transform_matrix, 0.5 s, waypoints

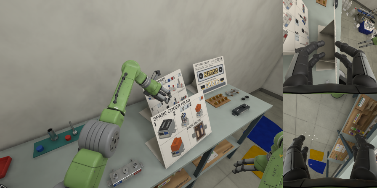R 402 -468 969, 0 0 -100, 57 82 0, 126, tips 18 -74 147, 18 74 147, -18 74 147, -18 -74 147. L 694 -84 1165, 18 -67 -72, -74 -57 35, 26, tips 18 21 146, 18 -21 146, -18 -21 146, -18 21 146. Base. Head 4 36. Camera 121 4 1606, 81 6 -59, 7 -100 0
right matrix: -0.821 0.572 -0.002 0.402 0.572 0.821 0.004 -0.468 0.004 0.002 -1.000 0.969; gripper: 0.126; thumb: 0.018 -0.074 0.147; index: 0.018 0.074 0.147; middle: -0.018 0.074 0.147; ring: -0.018 -0.074 0.147
left matrix: 0.643 -0.744 0.182 0.694 -0.469 -0.570 -0.675 -0.084 0.606 0.348 -0.715 1.165; gripper: 0.026; thumb: 0.018 0.021 0.146; index: 0.018 -0.021 0.146; middle: -0.018 -0.021 0.146; ring: -0.018 0.021 0.146
base: 0.000 0.000 0.000
head: 0.069 0.629

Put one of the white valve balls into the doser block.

right matrix: -0.821 0.572 -0.002 0.402 0.572 0.821 0.003 -0.467 0.003 0.001 -1.000 0.969
left matrix: 0.338 -0.940 0.049 0.697 -0.835 -0.323 -0.446 0.036 0.435 0.110 -0.894 1.175; thumb: 0.018 0.020 0.146; index: 0.018 -0.022 0.146; middle: -0.018 -0.022 0.146; ring: -0.018 0.020 0.146
